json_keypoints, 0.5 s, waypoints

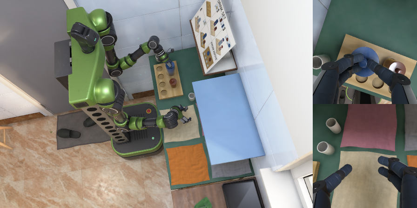R 459 -218 158, 52 8 -85, 15 -99 0, 50, tips 0 -34 145, 12 33 147, -12 33 147. L 421 200 149, 28 8 -96, 26 -96 0, 7, tips 0 12 145, 12 -11 146, -12 -13 146. Base. Camera 382 -832 1825, -6 40 -91, 98 -16 -13
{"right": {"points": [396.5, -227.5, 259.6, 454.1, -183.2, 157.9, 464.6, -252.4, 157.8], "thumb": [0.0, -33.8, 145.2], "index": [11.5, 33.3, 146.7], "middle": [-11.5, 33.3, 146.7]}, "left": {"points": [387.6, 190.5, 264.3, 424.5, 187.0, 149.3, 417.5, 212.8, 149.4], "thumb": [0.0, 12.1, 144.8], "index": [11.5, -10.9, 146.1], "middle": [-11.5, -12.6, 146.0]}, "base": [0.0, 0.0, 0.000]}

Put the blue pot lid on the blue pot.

{"right": {"points": [396.2, -227.7, 259.7, 453.8, -183.3, 157.9, 464.3, -252.7, 157.9], "thumb": [0.0, -33.7, 145.2], "index": [11.5, 34.0, 146.4], "middle": [-11.5, 34.0, 146.4]}, "left": {"points": [390.5, 175.8, 259.2, 424.7, 186.1, 144.2, 419.5, 205.3, 146.1], "thumb": [0.0, 4.1, 141.5], "index": [11.5, -3.8, 143.2], "middle": [-11.5, -4.3, 142.8]}, "base": [-0.2, -0.2, 0.000]}
